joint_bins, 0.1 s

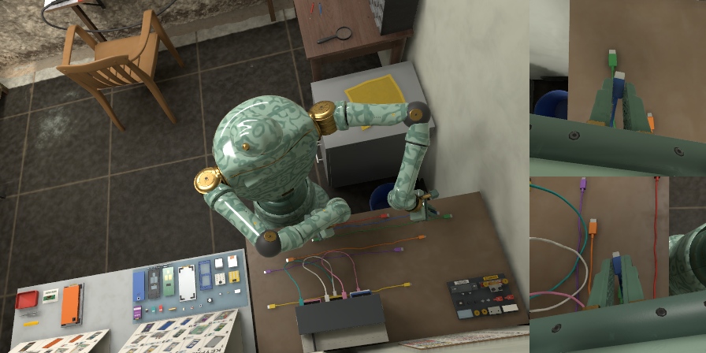R joints 106 -9 -112 90 -124 134 -36, 370 -27 90, -9 -63 -77, -99 12 1, 11. L joints 122 54 -136 109 -154 90 -85, 541 424 88, 37 53 -76, 83 -56 1, 14. Torso joints 263. Base. Camera 727 -106 1577, -41 3 -91, 48 86 -18

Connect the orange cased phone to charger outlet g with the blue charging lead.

137 129 128 133 127 127 115 0 133 128 129 134 128 125 120 0 128 128 128 128
